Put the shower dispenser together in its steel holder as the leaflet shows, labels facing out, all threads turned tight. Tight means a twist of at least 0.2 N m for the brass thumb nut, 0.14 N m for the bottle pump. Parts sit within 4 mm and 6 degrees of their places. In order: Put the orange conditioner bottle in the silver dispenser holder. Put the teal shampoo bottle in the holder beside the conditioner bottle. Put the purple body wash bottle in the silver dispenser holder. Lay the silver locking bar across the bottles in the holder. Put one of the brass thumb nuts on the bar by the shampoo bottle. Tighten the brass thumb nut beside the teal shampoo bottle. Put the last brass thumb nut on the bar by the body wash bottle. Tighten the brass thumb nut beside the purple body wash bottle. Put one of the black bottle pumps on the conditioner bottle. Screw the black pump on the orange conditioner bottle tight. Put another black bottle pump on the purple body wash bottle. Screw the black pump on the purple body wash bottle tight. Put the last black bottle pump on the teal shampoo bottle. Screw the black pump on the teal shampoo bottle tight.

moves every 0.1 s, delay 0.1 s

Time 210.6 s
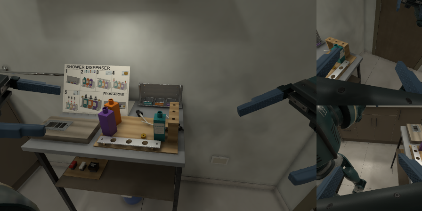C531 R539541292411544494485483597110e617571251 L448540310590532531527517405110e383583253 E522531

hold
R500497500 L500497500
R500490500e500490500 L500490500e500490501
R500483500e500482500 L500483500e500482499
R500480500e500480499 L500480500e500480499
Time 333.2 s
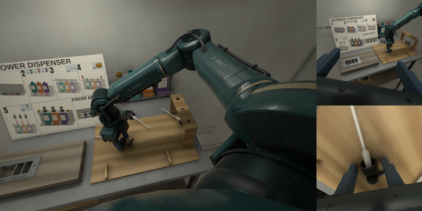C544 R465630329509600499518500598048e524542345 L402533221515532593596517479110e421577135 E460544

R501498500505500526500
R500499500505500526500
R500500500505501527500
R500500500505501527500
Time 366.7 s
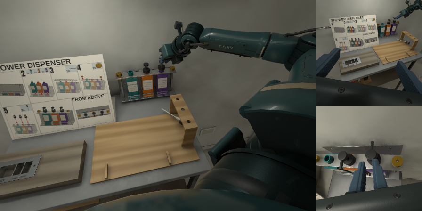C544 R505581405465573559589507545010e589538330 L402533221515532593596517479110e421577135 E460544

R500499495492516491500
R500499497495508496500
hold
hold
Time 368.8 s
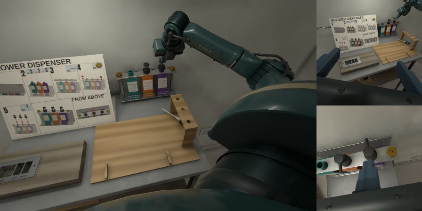C544 R505580403484581556597501526000e576557336 L402533221515532593596517479110e421577135 E460544

R500500500e487526497
Re483527497
R500500501e479527497
Re478527496
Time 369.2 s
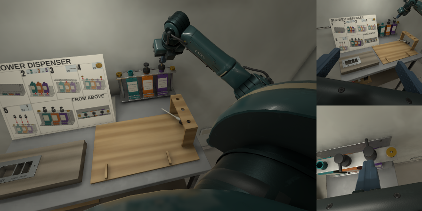C544 R505580403485581557597500526000e570568335 L402533221515532593596517479110e421577135 E460544

Re476526495
R501500500e476523494
Re485513496
hold
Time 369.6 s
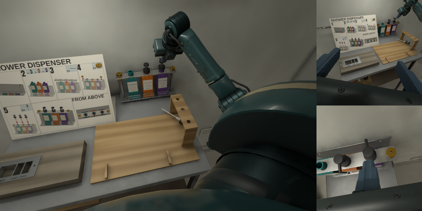C544 R505580403485581556597500526000e560579333 L402534221515532593596517479110e421577135 E460544

hold
hold
R493499509e497493505
R487499518e494486510
R485500521e492484512
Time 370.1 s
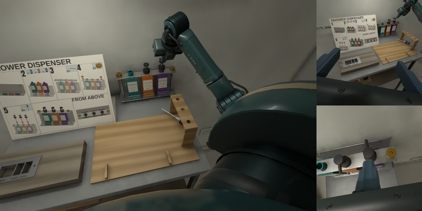C544 R504580404485581557597500526000e558579333 L402534221515532593596517479110e421577136 E460544

R485500521500501501500e491484511
R485499521e490484510
R486500519e490485509
R492506512
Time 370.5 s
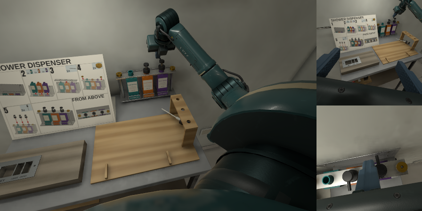C544 R497580414485581557597500525000e554572338 L402534221515532593596517479110e421577135 E460544

R498512504
R500515500
R501514501
R504510505
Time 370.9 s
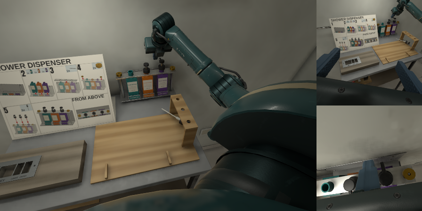C544 R495584417485581557597500525000e553572338 L402534221515532593596517479110e421577135 E460544

R510506510
R518502511
R524501507
R527501499
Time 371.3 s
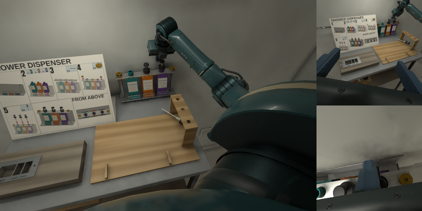C544 R499587420485581557597500525000e555572338 L402534221515532593596517479110e421577135 E460544

R525501491
R519501483
R513501477
R505501474
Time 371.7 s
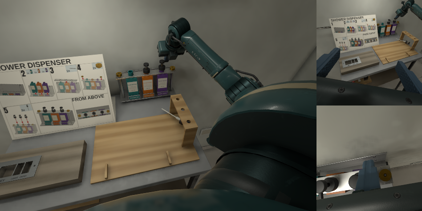C544 R510588417485581557597500525000e566572335 L402534221515532593596517479110e421577135 E460544

R498501473
R488501477
R479500484
R473501492
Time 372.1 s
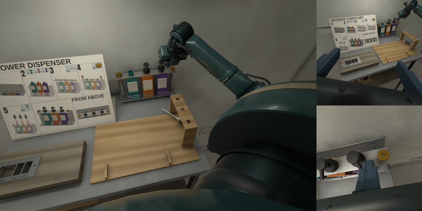C544 R509588406485581557597500525000e572573332 L402534221515532593596517479110e421577135 E460544

R472500500
R476499510
R482499519
R489499524
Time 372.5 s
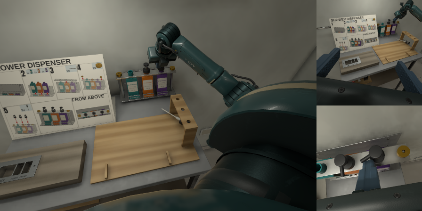C544 R498588406485581557597500525000e562574335 L402534221515532593596517479110e421577135 E460544

R497500526
R506499526
R514500523e497497502
R521500516
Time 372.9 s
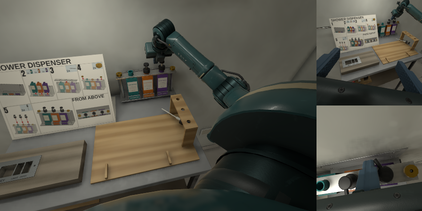C544 R496588416485581556597500525000e555572338 L402534221515532593596517479110e421577135 E460544

R525500508
R527501497
R524502487
R517501479
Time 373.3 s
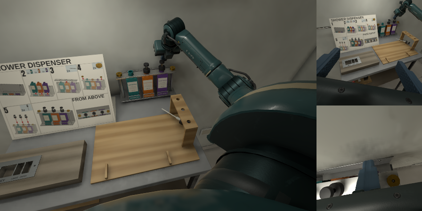C544 R506588420485581557597500525000e561572337 L402534221515532593596517479110e421577135 E460544

R510501476
R502501474
R495501474
R485501479
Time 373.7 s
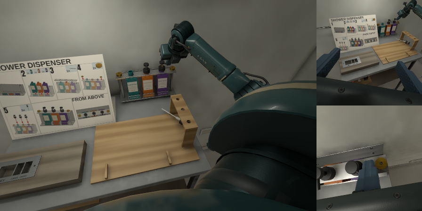C544 R511588410485581557597500525000e571572332 L402534221515532593596517479110e421577135 E460544

R477501486
R473501495
R472501504
R477499514
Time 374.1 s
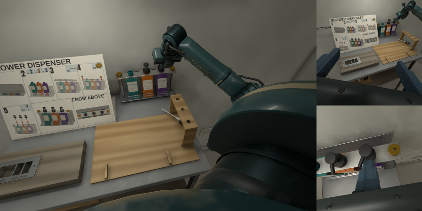C544 R503589404485581557597500525000e567574333 L402534221515532593596517479110e421577135 E460544

R484499521
R491499525
R499499526
R508499525
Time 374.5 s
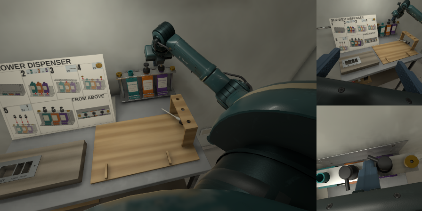C544 R495589412485581556597500525000e557574337 L402534221515532593596517479110e421577135 E460544

R517500521
R525500514
R528500505
R526501493e523503492
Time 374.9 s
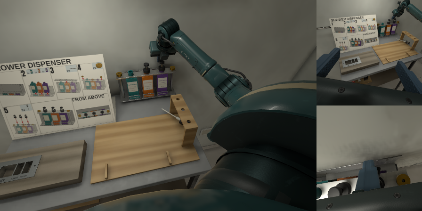C544 R502589421485581557597500525000e558571338 L402534221515532593596517479110e421577135 E460544

R521501483
R513501477
R507501476
R503502478
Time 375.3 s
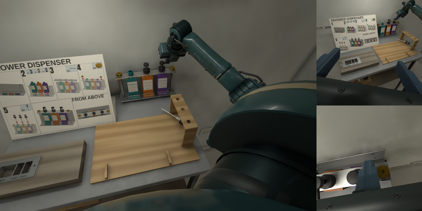C544 R510589415485581557597500525000e568572334 L402534221515532593596517479110e421577135 E460544

R500501483
R499500491
R499500497
hold
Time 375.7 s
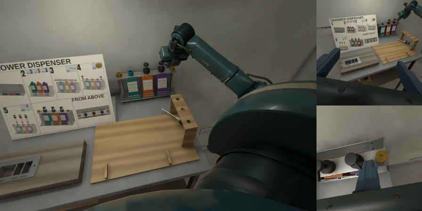C544 R511589408485581557597500525000e573572332 L402534221515532593596517479110e421577135 E460544

hold
R498501499
R497501497
R496501496
R496501496
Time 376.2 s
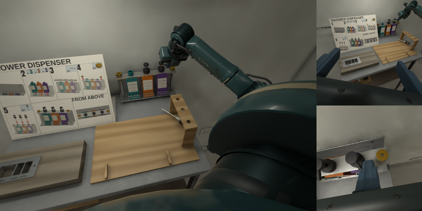C544 R511589407485581557597500525000e573572332 L402534221515532593596517479110e421577135 E460544

R495501496
R494500496
R493500496500499500500
R494500497
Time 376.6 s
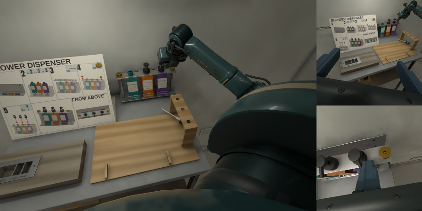C544 R509589406485581557597500525000e572573332 L402533221515532593596517479110e421577135 E460544

R494500497
R494500497
R493500497
R493500496
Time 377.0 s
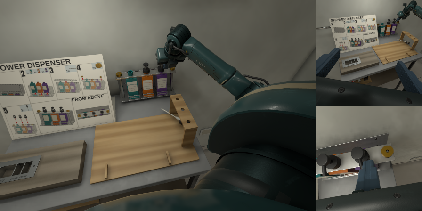C544 R508589405485581557597500525000e571573332 L402533221515532593596517479110e421577135 E460544

R492500496
R492500496
R492500497
R490500496
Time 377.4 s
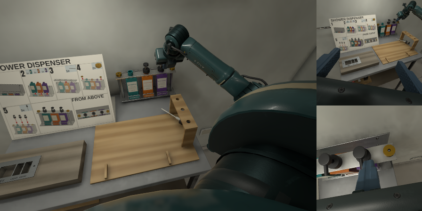C544 R507589404486581557597499524000e570573332 L402533221515532593596517479110e420577135 E460544

R489500496
R499500498500499500500
R499500498
hold
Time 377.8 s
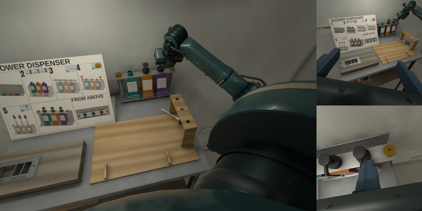C544 R507589404487581558597499524000e570573332 L402533221515532593596517479110e420577135 E460544

hold
hold
hold
R499494492499498501500
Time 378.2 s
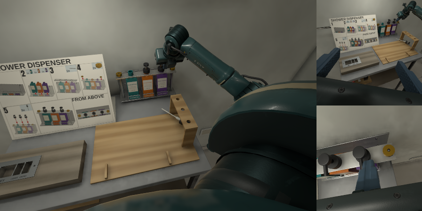C544 R507589404487581558597499524000e571573332 L402533221515532593596517479110e421577135 E460544

R503487487499498502510
R509482480501496503507
R514483475503494503512
R518493477504493503500e539490479
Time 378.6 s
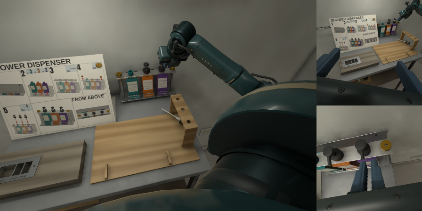C544 R510584398482580557596501528005e576571330 L402534221515532593596517479110e421577135 E460544

R517503481505491504500e533502473
R516507483505490505500e524518467
R518508481505490505522e514535460
R525512475507488506500e511546445
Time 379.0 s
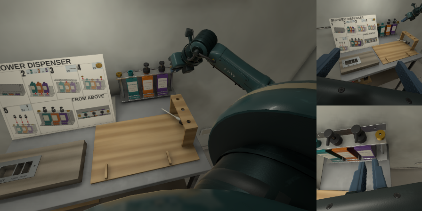C544 R518585390469574560591505541017e590573319 L402534221515532593596517479110e421577135 E460544

R531515470509485508515e512544431
R535515467510484508500e511534425
R535515466510483508513e506524427
R535516466510483508500
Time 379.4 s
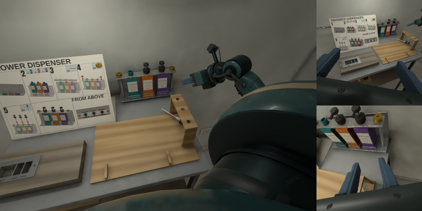C544 R531591377448562559579508561041e595590292 L402533221515532593596517479110e421577135 E460544

R532517467509484508507
R521521470507488506500
R509527474505492504500
R496533478502496502500
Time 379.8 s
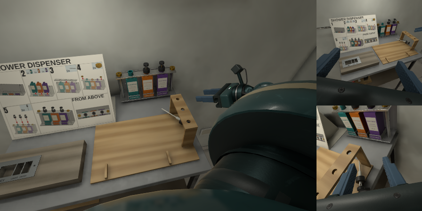C544 R543600363431548553564507577052e594596265 L402533221515532593596517479110e421577135 E460544

R488536481
R485537482
R486535483
R489529486
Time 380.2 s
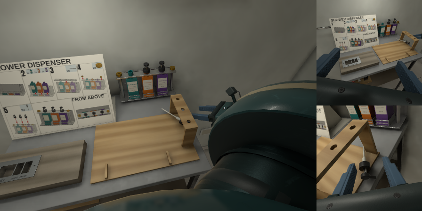C544 R539615354429547552562507578052e588599253 L402533221515532593596517479110e421577135 E460544

R492520491
R496510495
hold
hold
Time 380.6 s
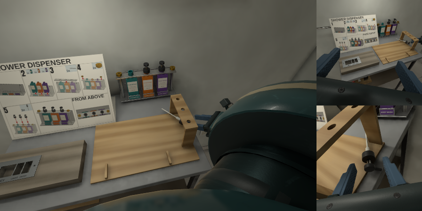C544 R536622350429547552562507578052e583601248 L402533221515532593596517479110e421577135 E460544

R498501501500500501497
R492507506500501500500
R486513510500501500496
R485514511500501500500
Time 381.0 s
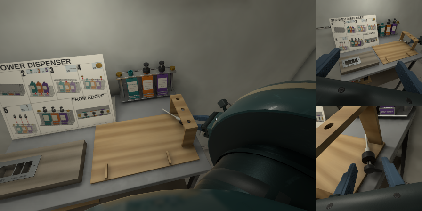C544 R533625352429547552562508578048e582602248 L402533221515532593596517479110e421577135 E460544

R487513510500501500497
R489510507
R491507505
R495504503
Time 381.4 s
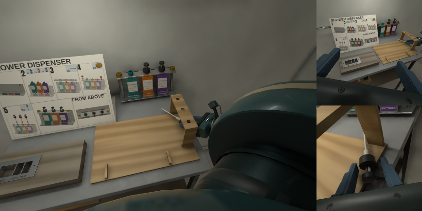C544 R528630356429547553563508577045e579605252 L402533221515532593596517479110e421577135 E460544

R499502501
hold
R500500500500500500460
R500500500500500500460e496501499
R500500500500500500460
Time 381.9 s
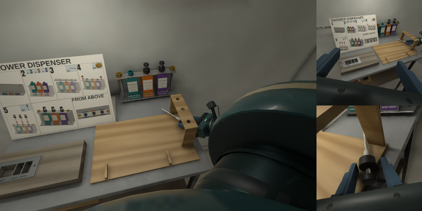C544 R527630356429547553563508577045e578606253 L402533221515532593596517479110e421577135 E460544

R500500500500501500464
hold
hold
hold
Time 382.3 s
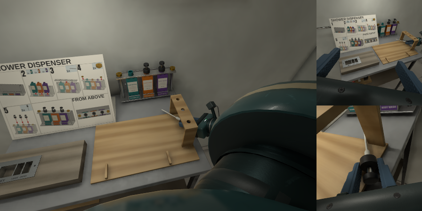C544 R527631356430547554564508577032e577606253 L402534221515532593596517479110e421577135 E460544

hold
hold
hold
R501500500
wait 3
R501500501e505498501
Re514493503
Re519490504
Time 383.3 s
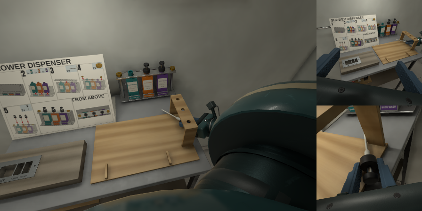C544 R527631356430547553563508577032e578606253 L402534221515532593596517479110e421577135 E460544

R501499499500500500500e518490503
R503497497500498500500e512492501
R506495494500497500500e509493498
R512493489500496500500e509491493
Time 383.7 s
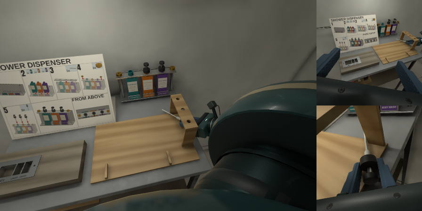C544 R528630356429547552562507578032e585602254 L402533221515532593596517479110e421577135 E460544

R519492485500496500500
R524493482e503492482
R527493483500498500500e501493481
R531490488
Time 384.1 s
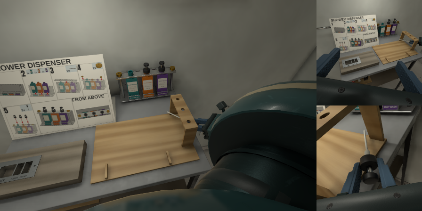C544 R536627350427547549559507581032e588598249 L402534221515532593596517479110e421577135 E460544

R534487495
R535485501
R530481508502503502500
R519476517507510505500
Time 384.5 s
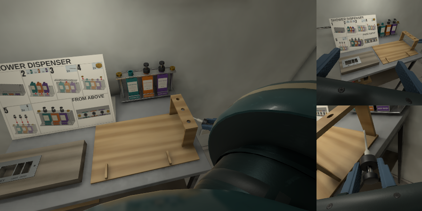C544 R550621347426547548558508581032e592593246 L402534221515532593596517479110e421577135 E460544

R506472525512518508500
R492469533515525511500
R481468536518529513500
R475469532519530514500
